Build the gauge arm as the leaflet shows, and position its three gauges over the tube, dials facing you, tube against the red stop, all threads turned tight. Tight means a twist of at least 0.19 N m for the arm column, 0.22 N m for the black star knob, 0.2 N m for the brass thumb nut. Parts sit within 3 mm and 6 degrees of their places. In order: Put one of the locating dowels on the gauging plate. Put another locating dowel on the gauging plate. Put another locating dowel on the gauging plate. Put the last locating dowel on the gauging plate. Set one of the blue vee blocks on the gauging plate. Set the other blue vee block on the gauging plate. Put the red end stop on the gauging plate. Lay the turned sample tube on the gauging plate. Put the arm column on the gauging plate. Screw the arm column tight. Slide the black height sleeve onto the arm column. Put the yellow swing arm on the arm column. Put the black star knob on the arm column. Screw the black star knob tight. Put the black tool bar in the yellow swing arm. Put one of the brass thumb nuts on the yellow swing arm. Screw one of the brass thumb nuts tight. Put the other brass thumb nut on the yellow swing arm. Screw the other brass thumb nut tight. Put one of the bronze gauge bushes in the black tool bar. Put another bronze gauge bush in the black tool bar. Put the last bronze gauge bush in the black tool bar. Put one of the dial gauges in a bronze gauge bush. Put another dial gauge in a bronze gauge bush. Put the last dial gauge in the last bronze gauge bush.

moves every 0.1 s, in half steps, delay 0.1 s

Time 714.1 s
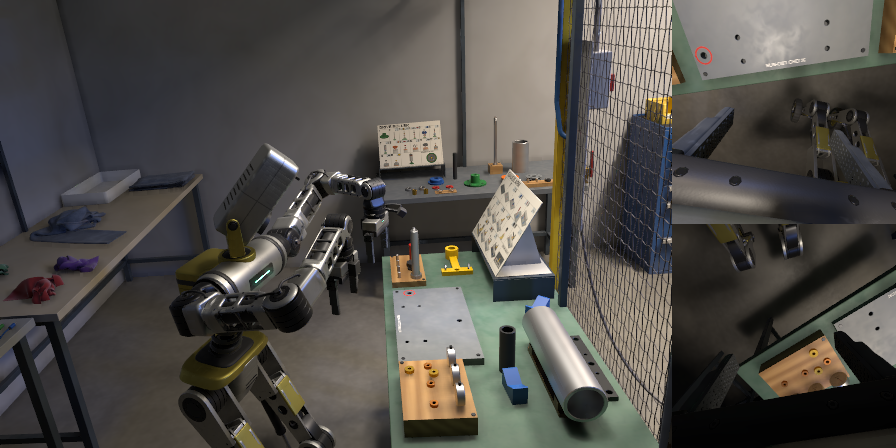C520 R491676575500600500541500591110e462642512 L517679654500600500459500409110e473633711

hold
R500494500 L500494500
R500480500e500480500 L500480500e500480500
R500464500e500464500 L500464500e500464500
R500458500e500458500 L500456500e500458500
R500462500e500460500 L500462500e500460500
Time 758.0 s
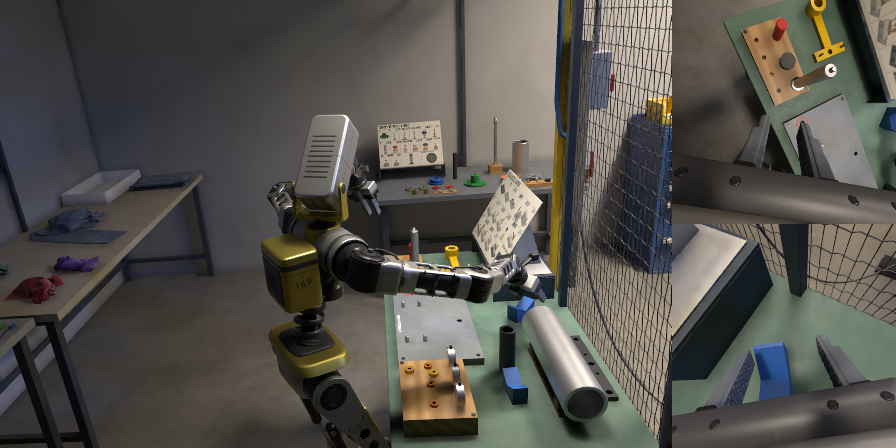C520 R640729657550577540563500422072e576670574 L519670727536592519576483437032e435649733

R471534504
R486552501499502502500
R497558500e489520517
R500548500e492516516
R499532502e492512509
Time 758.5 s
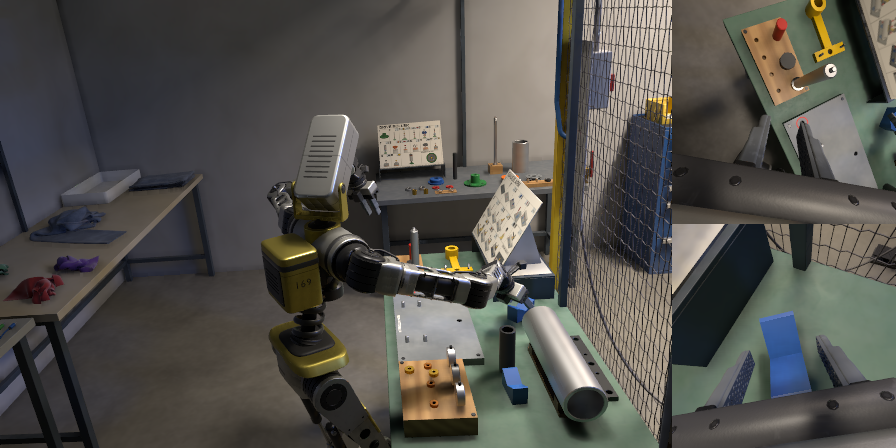C520 R633738657552577537558499419072e574675575 L519670727536592519576483437032e435649733

R500516500
hold
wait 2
R498502499
R498502499503498500460
R498502499503498500460
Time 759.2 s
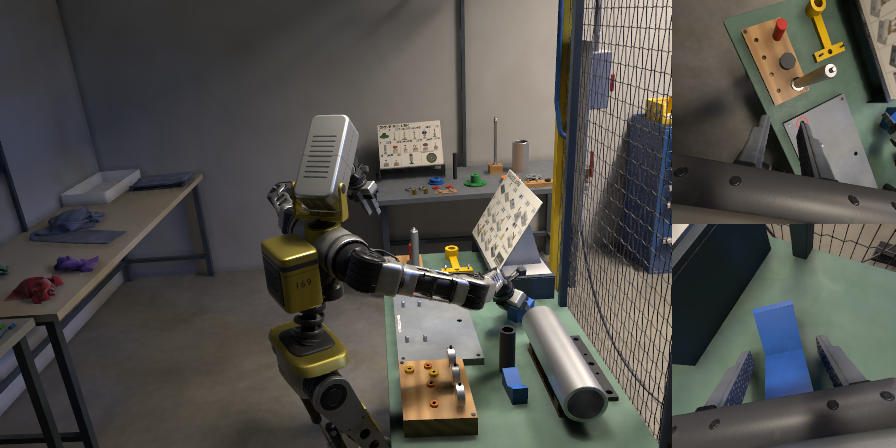C520 R633743658552577537559499419072e573676576 L519670727536592519576483437032e435649733

R500500500500498500463
hold
R500498500
R499484502500498500500
R492468504500492500500
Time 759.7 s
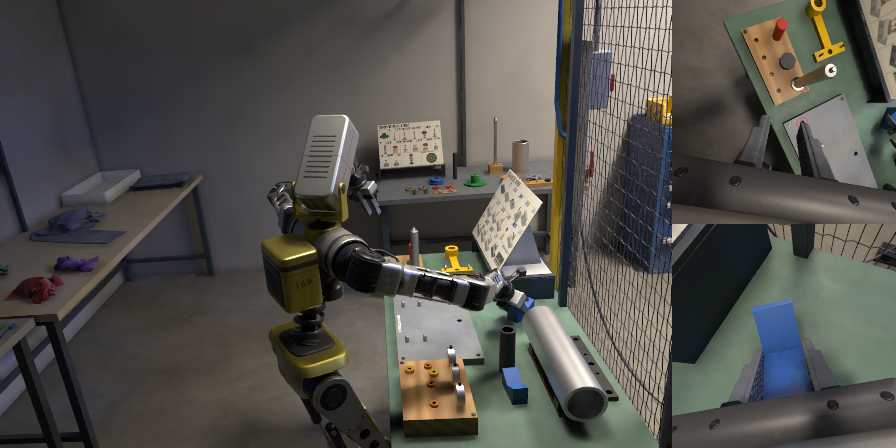C520 R633743657552577538560500420040e573677576 L519670727536592519576483437032e435649733

R473450511501480498500
R450444516501470498500
R439452520500466500500
R441464521500464500500
R445472519500462500500
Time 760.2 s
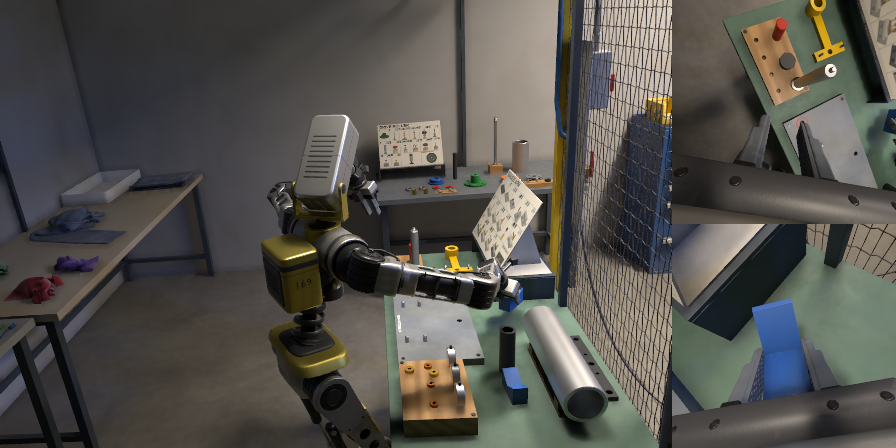C520 R623732660543577548574500433040e576671568 L519670727536592519576483437032e435649733

R446476518500462500500
R452478514500464500500
R454482514502464501500
R457484514503462500500
R460484514501462498500
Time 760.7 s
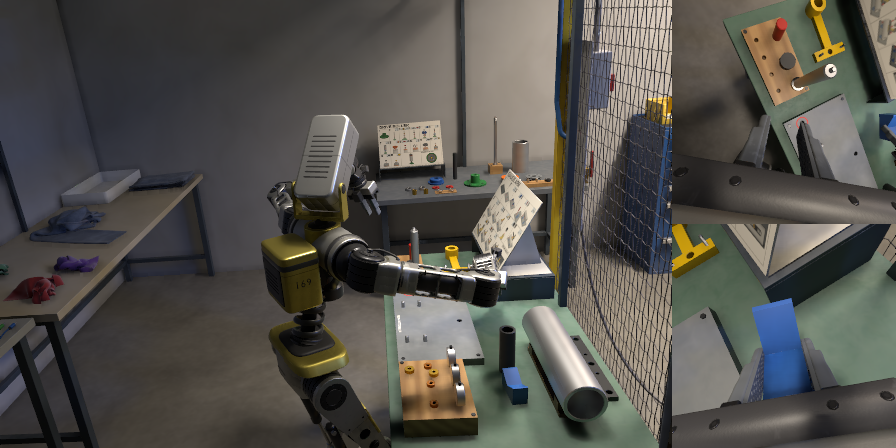C520 R609726665524577559593500463040e578668564 L519670727536592519576483437032e435649733

R461486512500464500500
R460488511500464500500
R461490509500462500500
R462490508500462500500
R464490509500464500500
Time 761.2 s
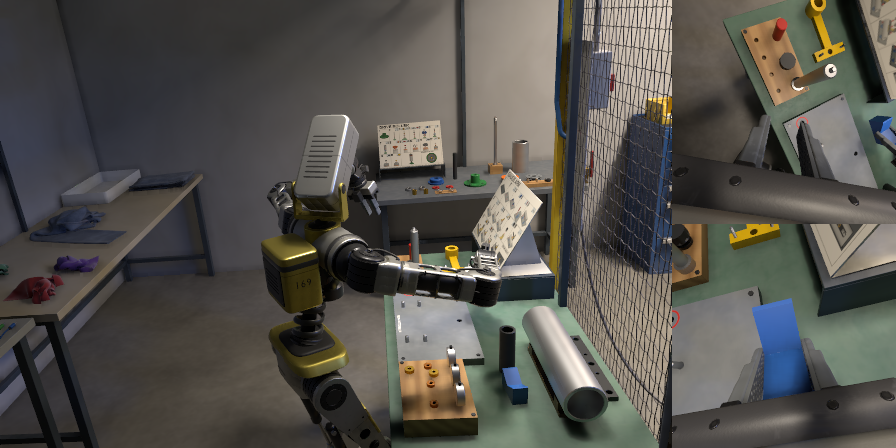C520 R598723668502577564600500498040e578668564 L519670727536592519576483437032e435649733

R464492509501464498500
R465494507503464500500
R464496506500462500500
R464494506500462500500
R464494506500464500500
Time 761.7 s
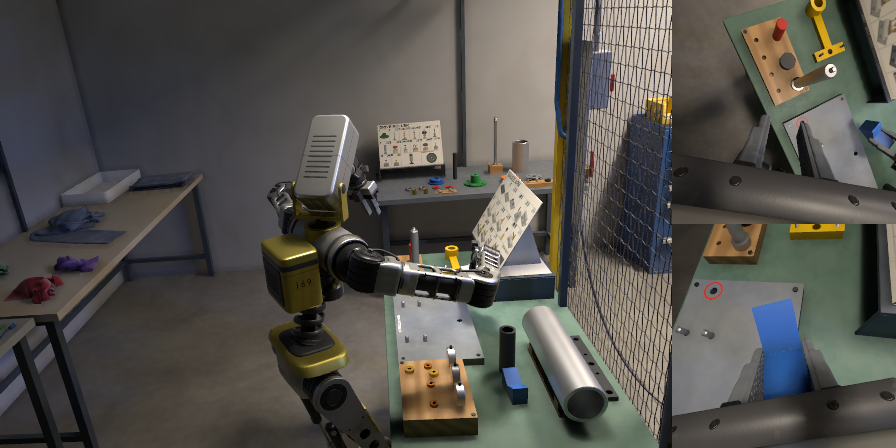C520 R588722670479577561595500532040e577670569 L519670727536592519576483437032e435649733

R463496503500464500500
R462496505500464500500
R462498508500464500500
R464498506500464500500
R462498505502464501500
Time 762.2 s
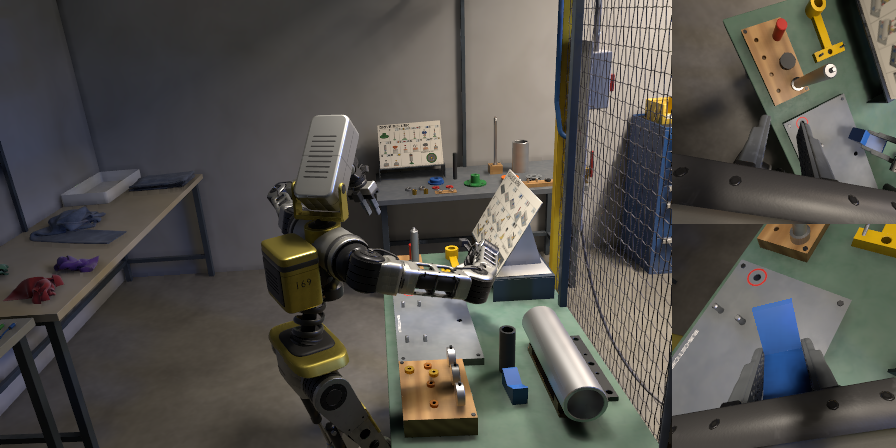C520 R578721671460577550578500563040e575671577 L519670727536592519576483437032e435649733

R461500504502462501500
R458502507500462500500
R457504508500464500500
R454504506500464500500
R451506506500464500500
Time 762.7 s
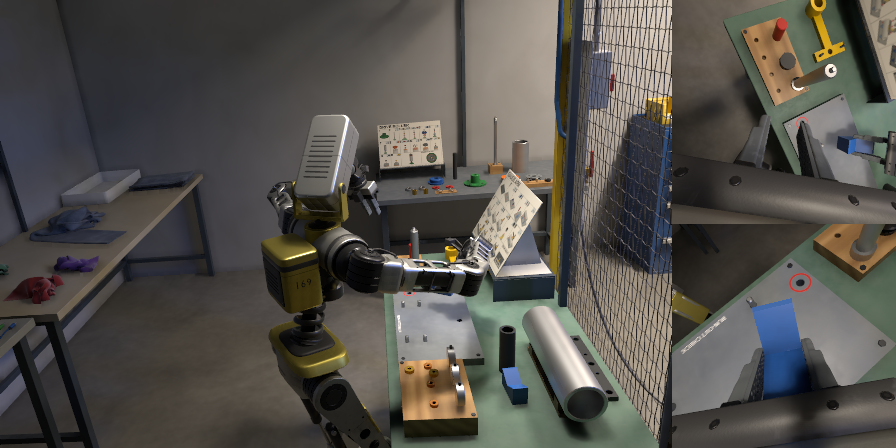C520 R567722673444576533551500586040e572671588 L519670727536592519576483437032e435649733

R445508509500464500500
R441510511500464500500
R436512511500464500500
R433512512500466500500
R443510512500474500500
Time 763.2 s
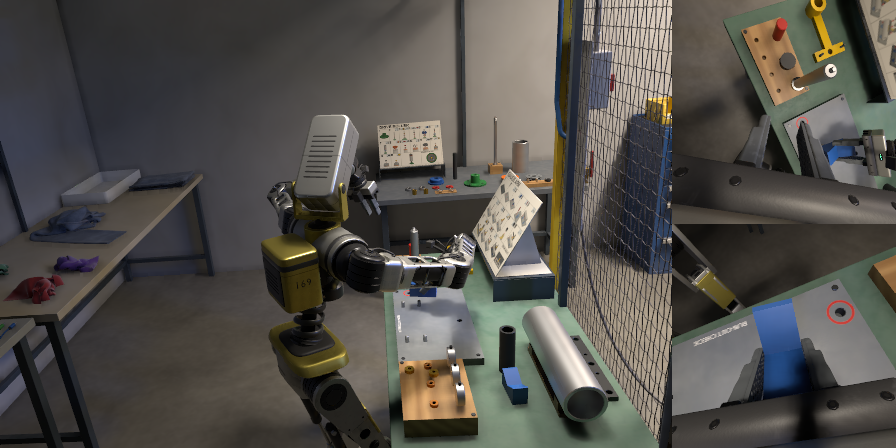C520 R551725675437576512519500598040e565672601 L519670727536592519576483437032e435649733

R461506509500484500500
R482502503
R494500501
R500498500502500501500
R500498500
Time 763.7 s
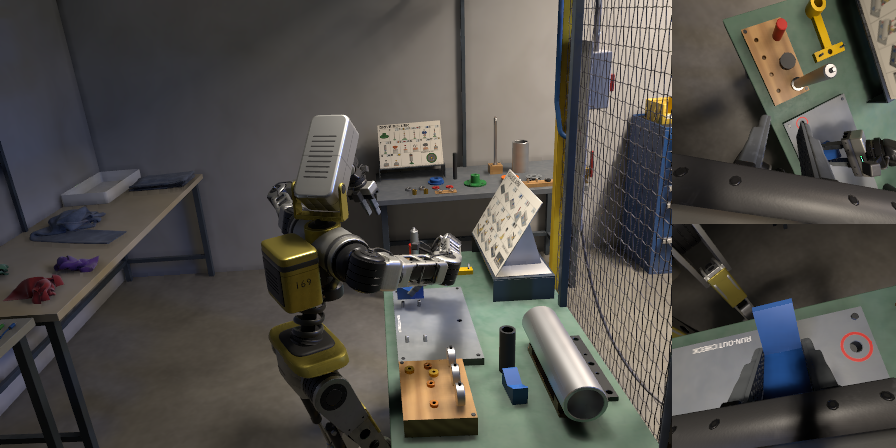C520 R542727677436577503505500600040e561672606 L519670727536592519576483437032e435649733

hold
R500500500
R501512498498500499500
R503524500
R502530501
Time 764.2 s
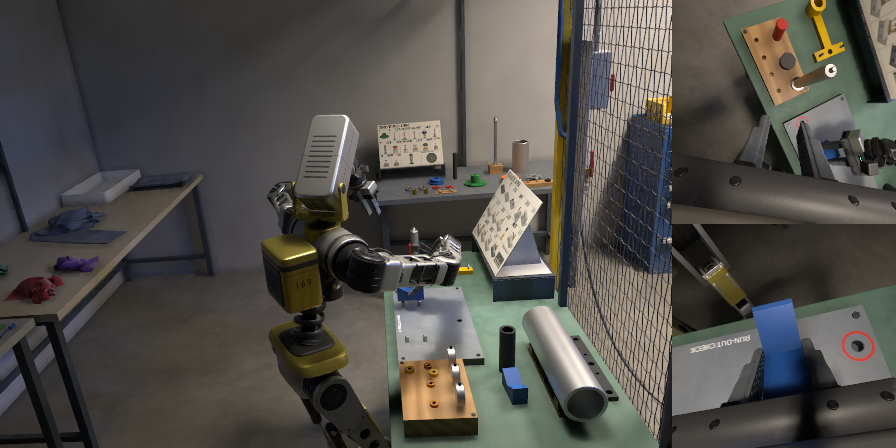C520 R542729677436577503505500600040e560673607 L519670727536592519576483437032e435649733

R502530501
R500528500
R500524500
R500514500
R500504500
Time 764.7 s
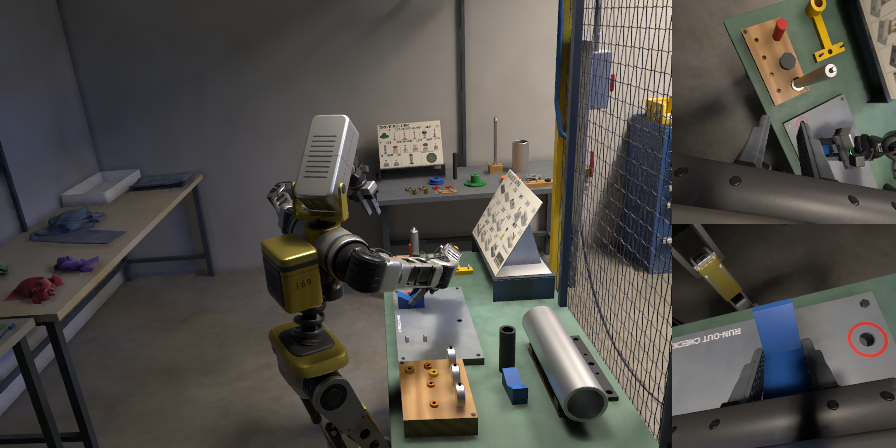C520 R543736677436577503505500600040e557676609 L519670727536592519576483437032e435649733

hold
R500500500500498497500
hold
R500502500498500499532
hold
hold
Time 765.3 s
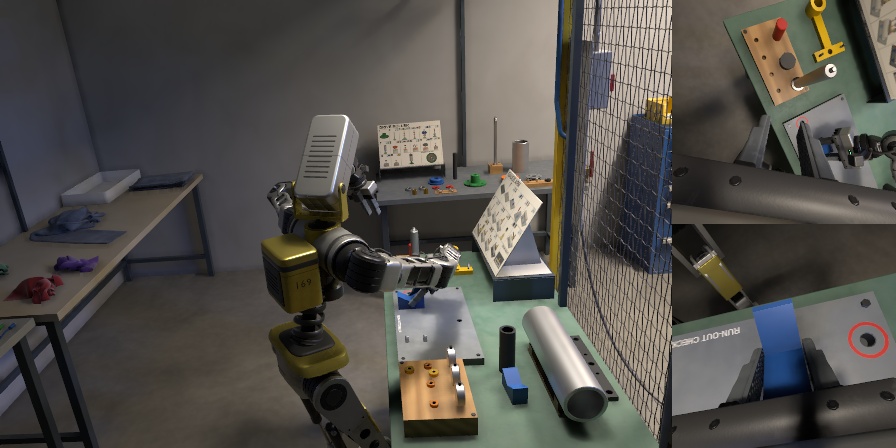C520 R543737677436577503505500600042e556676610 L519670727536592519576483437032e435649733

hold
R501498498
R501482498
R500462500
R501438498501502498500
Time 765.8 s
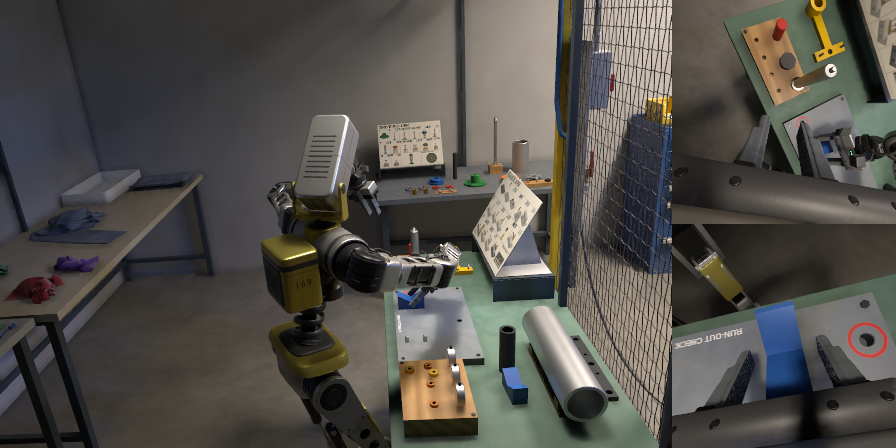C520 R543734677436577503505501600072e557675609 L519670727536592519576483437032e435649733

R506422490501504498500
R519424461501508498500
R531438432500514497500e565472406
R538452414498518496500
R541460407498520496500
